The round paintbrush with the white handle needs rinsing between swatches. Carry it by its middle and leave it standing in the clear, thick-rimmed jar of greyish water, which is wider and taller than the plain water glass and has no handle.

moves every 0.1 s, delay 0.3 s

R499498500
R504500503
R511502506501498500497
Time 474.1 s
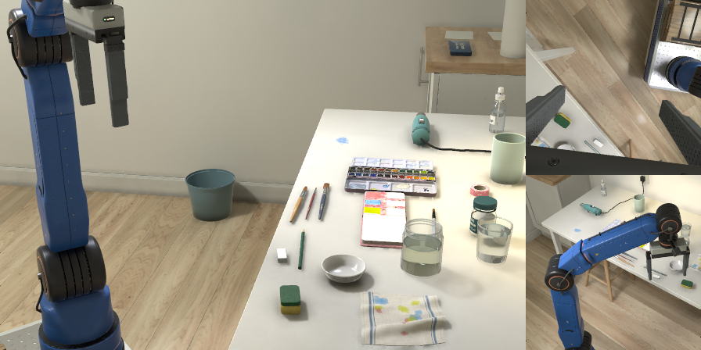C523 R432587532500600500446500584128

R524505511502496499500
R537510516504495499491
R548514521505494499500
R555517523505493498491
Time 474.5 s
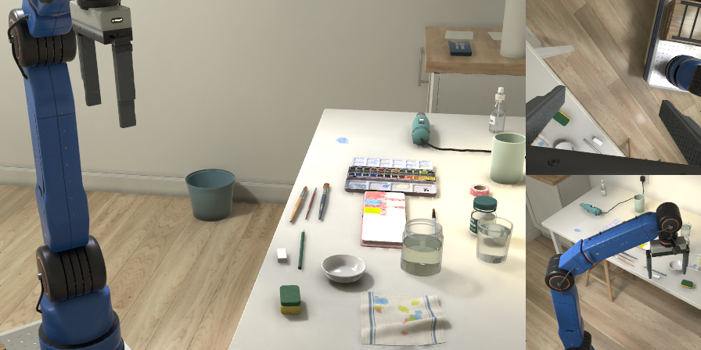C523 R437588534500600501444499583127

R558518525505493497500
R559519525505493497489
R559519524505493497500
R559520524505493497489
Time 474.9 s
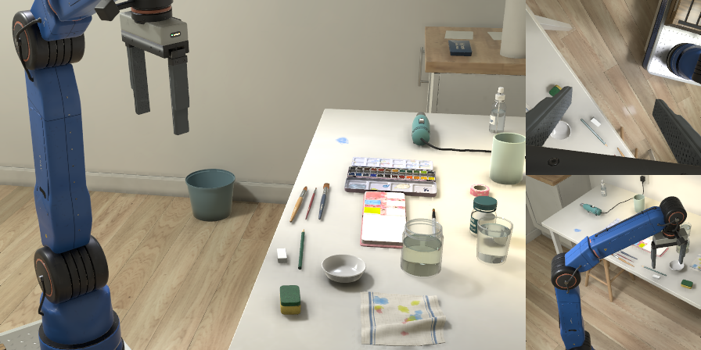C523 R460595543501600508436495577110

R559521524505493497500
R559522524505493497488
R558522524505493497500
R558523523505493496488
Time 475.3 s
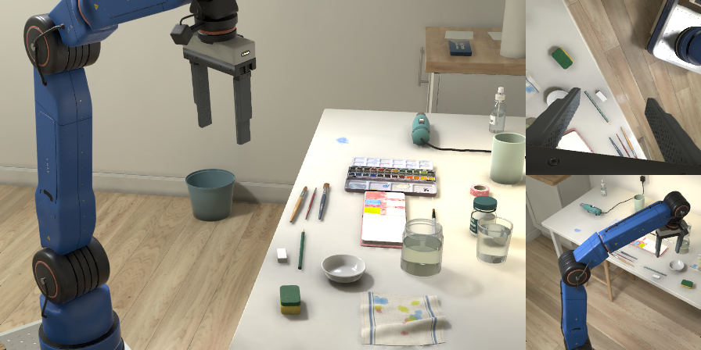C523 R489606554503599515427491568077

R558524523506493496500
R558525522506494496489
R557526522505494496500
R557525523505493496491
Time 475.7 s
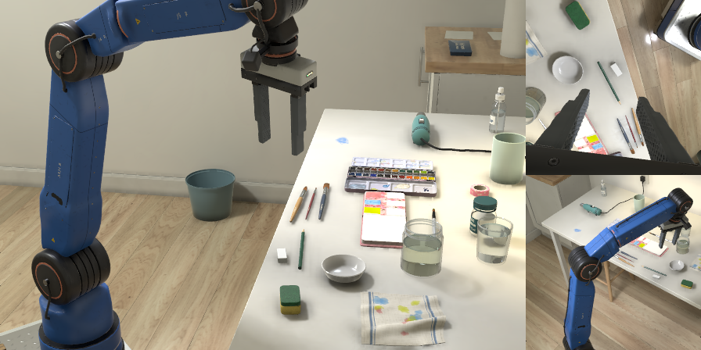C523 R514617563504597523420489559053

R557527523505493496500
R557529522505493495493
R555529523506493495500
R555530523506492495500
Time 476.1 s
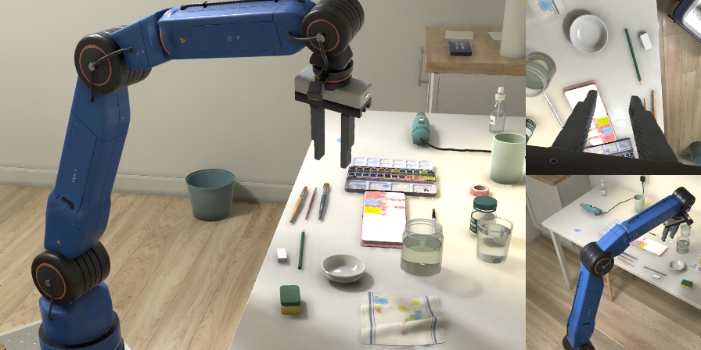C523 R535627571505596529415489551044

R554531522506492494500
R553532522506492494500
R550533523506492494500
R547535522506492494500
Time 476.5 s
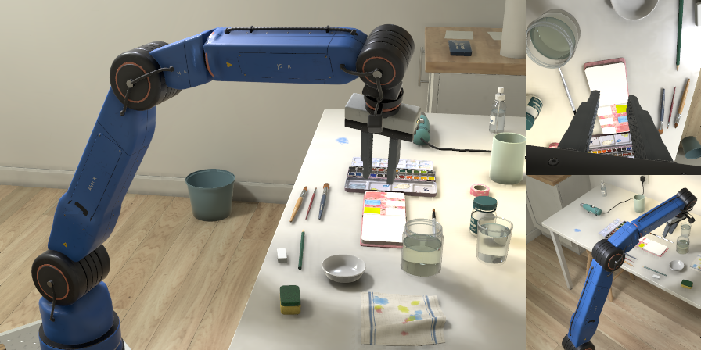C523 R559641580507593537409491540037

R539533521506492493500
R532531518506493493500
R524527516505494495500
R518525514503496496500
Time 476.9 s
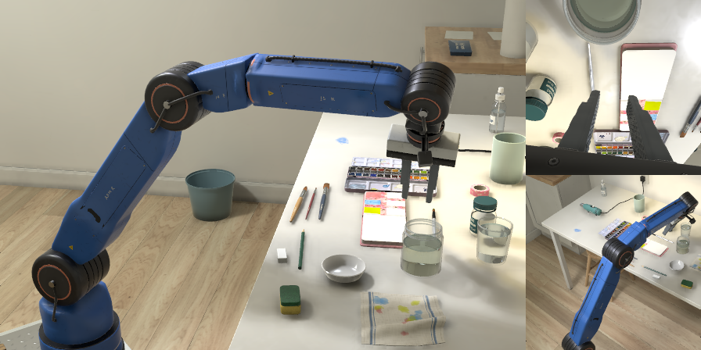C523 R579656589509589545404495528037

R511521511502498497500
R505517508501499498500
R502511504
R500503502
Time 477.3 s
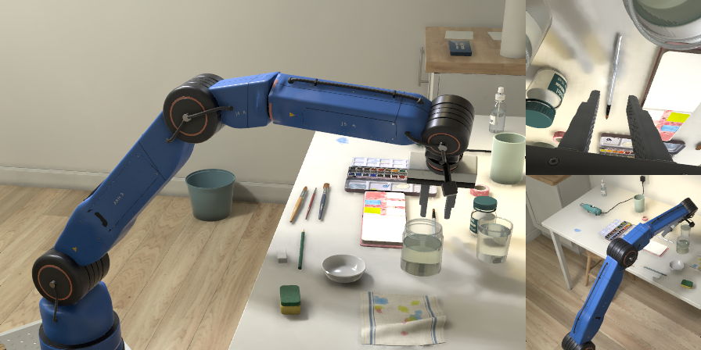C523 R588667595511586551402499521037

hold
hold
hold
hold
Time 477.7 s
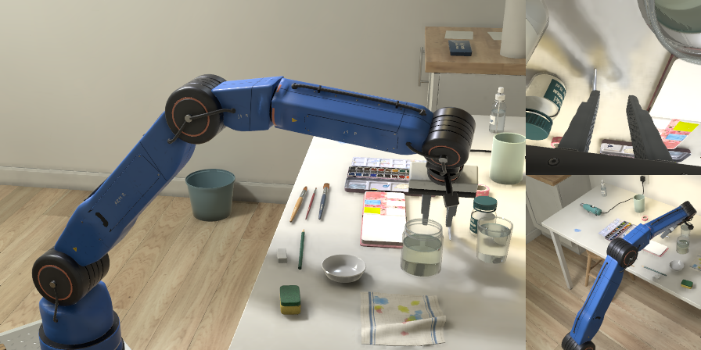C523 R588671596511585551402500521037

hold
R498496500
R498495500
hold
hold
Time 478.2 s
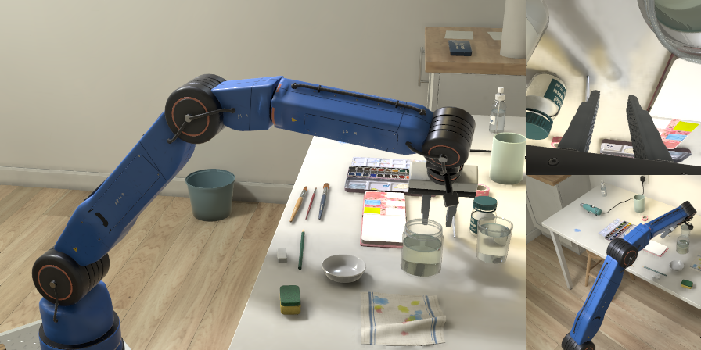C523 R588671596511585551402500521037

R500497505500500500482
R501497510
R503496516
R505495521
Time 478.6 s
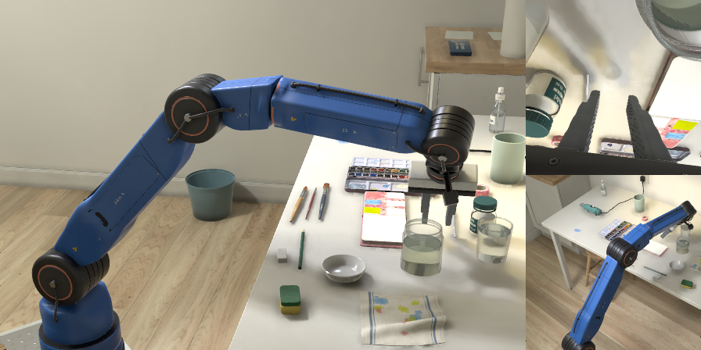C523 R588670596511585551402500521037

R508494526
R511495528
R515497526
R518500520
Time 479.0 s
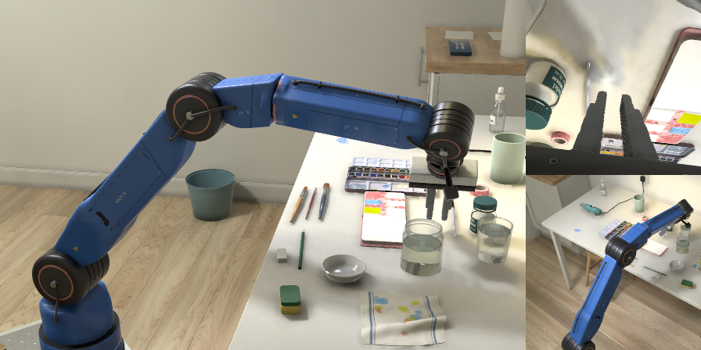C523 R590669604511585551402500521019

R518504512
R515509506
R510510502
R506510501
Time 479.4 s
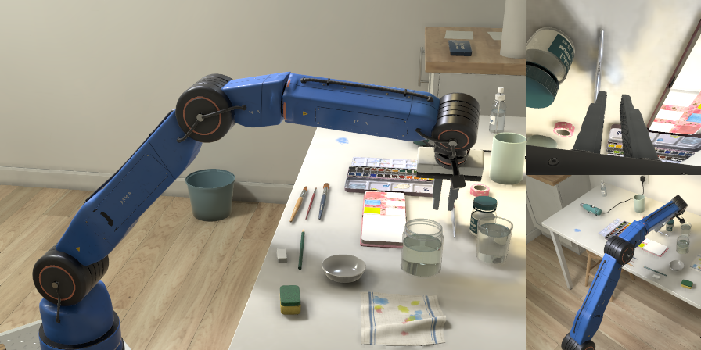C523 R599670614511586551402500521019

R503508501
R501506501
R500502501
hold
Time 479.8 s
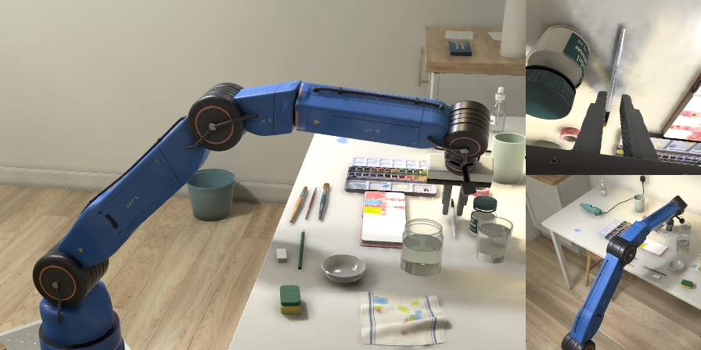C523 R602675614511585551402500521019

hold
R498498500500500500481
hold
hold
hold
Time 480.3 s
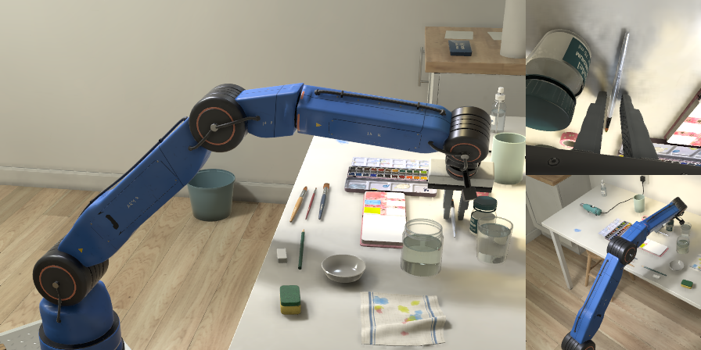C523 R602677614511585551402500521019

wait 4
R497491502499500499500
R493483502
R489472502496498497500
R487466499494496495500
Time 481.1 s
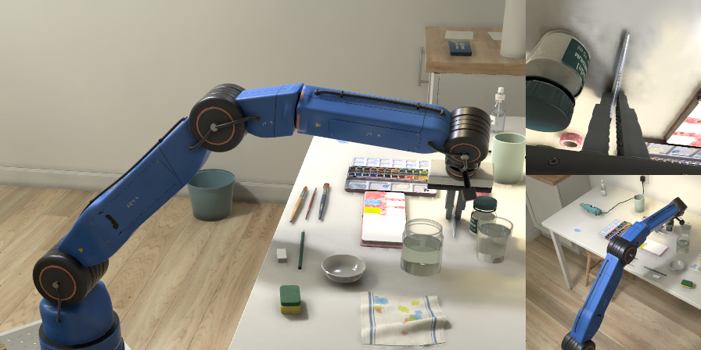C523 R602677614511585551402500521008

R486461496489493493500
R486460490486491491500
R487460485484490490500
R488461480484491491500
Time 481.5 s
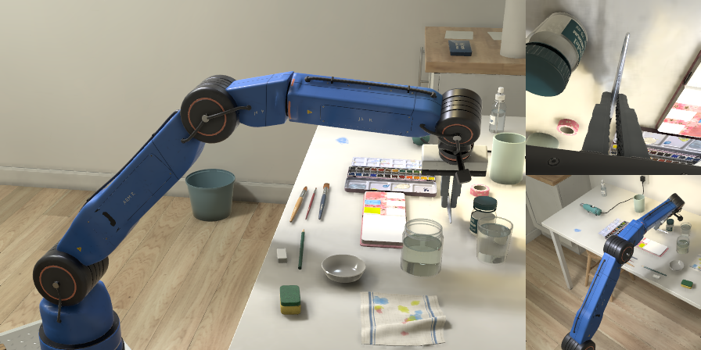C523 R598666614514588545402506517008

R490464477484490492500
R491465474483490493500
R491468470483490493500
R491468468483490494500
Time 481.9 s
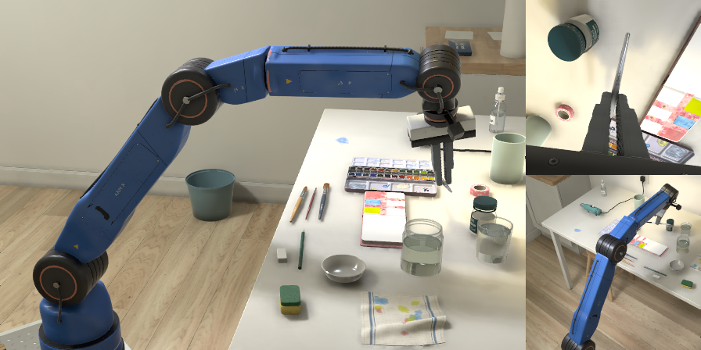C523 R593650608521594527402521500008

R491472465483489495500
R492474463482490495500
R492476461482490496500
R491478461482490497500
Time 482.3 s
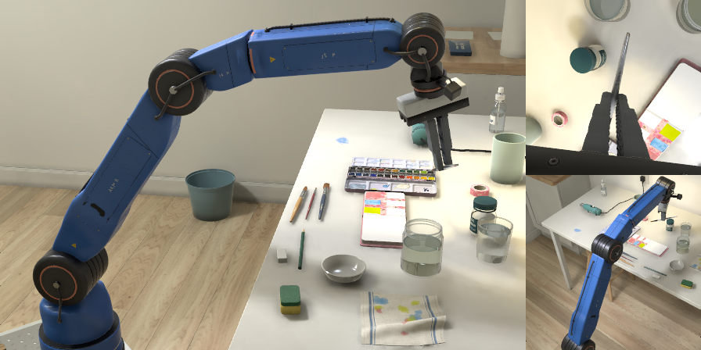C523 R589637595526596507406527479008

R490482460481490498500
R490485460481490498500
R490488459481490499500
R488490460481491500500
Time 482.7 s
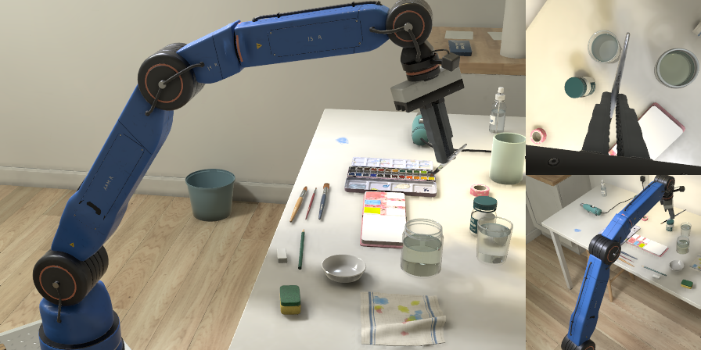C523 R585628576532593484413522456008

R488494464483492500500
R488496469485493500500
R491498477489495501500
R493498486492497501500
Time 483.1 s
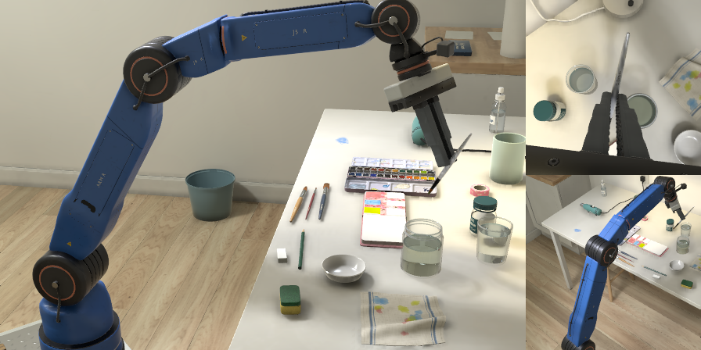C523 R581625560535587465420509440008

R496499493
hold
R499498500500500500500
hold
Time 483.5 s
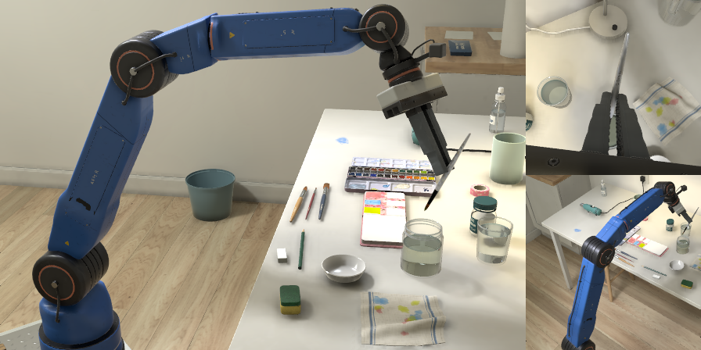C523 R578625553536583457423500436008

R499498501
R498504501
R497512502
R496523503
R495531504
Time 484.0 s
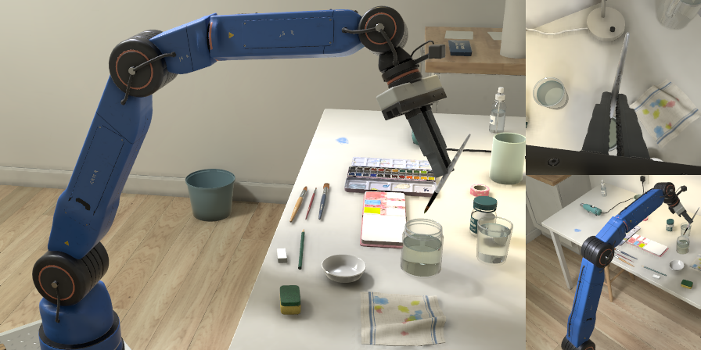C523 R578626553536583457423500436008

R494537505
R494537505500499500500
R496533504
R497526503
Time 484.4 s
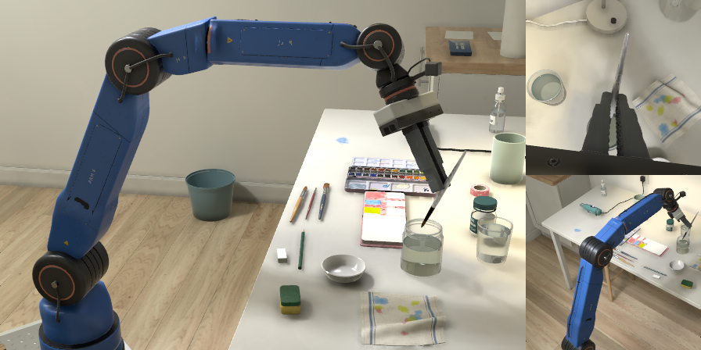C523 R577637554536582457423500436008

R498519502
R498512501
R498505500
hold
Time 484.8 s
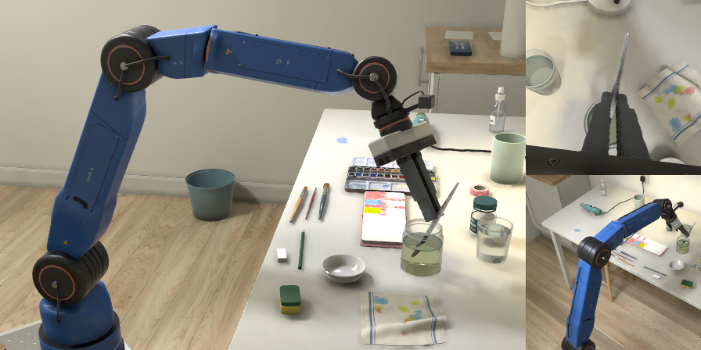C523 R576651555537582457424500435008

R499498500
hold
R499498501500500500514
hold
